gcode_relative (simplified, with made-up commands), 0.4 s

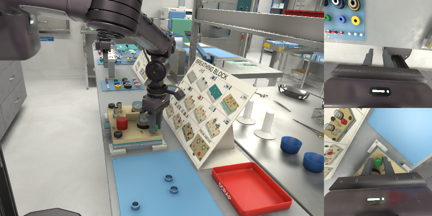R 499 -131 922, 0 0 -100, -71 -70 0, 30. L 369 389 1021, 0 0 -100, 0 -100 0, 27. Base. Camera 297 -837 1321, 27 87 -40, 96 -28 6

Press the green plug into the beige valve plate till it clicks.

T1 G91 G1 X-0.3 Y0.1 Z8.9
T2 G91 G1 X-0.5 Y0.1 Z0.1
